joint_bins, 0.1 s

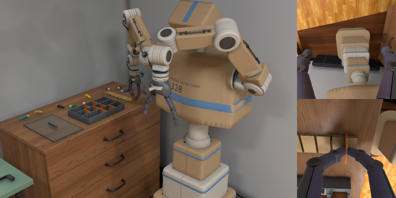R joints 30 135 -137 119 8 10 -31, -142 -554 41, -1 0 -100, -2 100 0, 0, tips 0 -8 145, 0 7 146. L joints 143 -6 -126 77 -63 59 -100, 401 81 294, 0 0 -100, 0 -100 0, 126, tips 0 75 146, 0 -74 147. Torso joints 460. Base. Camera 1336 832 856, -70 -60 -38, -65 76 0

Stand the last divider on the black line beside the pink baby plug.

122 133 132 130 128 132 128 0 128 128 128 128 128 128 128 128 128 128 128 128 128 255 128 128 128 128 128 128 128 128 128 128
